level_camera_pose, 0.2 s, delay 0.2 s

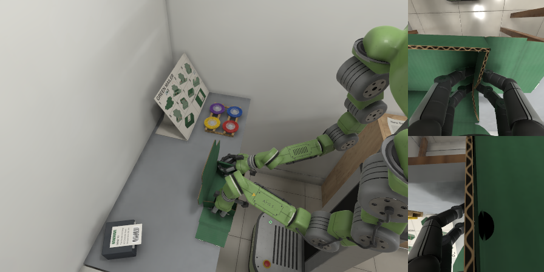R 81 982 632, -79 58 22, -27 -1 -96, 22, tips 19 -18 145, 18 20 144, -18 9 145, -18 -13 145. L 52 993 430, -23 97 7, -30 0 -95, 0, tips 18 6 146, 18 -8 146, -18 -8 147, -18 6 147. Base. Camera 1016, -1 77 64, 100 1 0
R520746408421558522473499404022t500500500i500500500m500500500r500500500 L513748358477597507470500405000t500500500i500500500m500500500r500500500 B500500500

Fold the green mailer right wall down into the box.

R521743408424560524470500405026t500497502i500501502m500512502r500492502 L514747357477597508470500405002t500502500i500499500m500498500r500502500
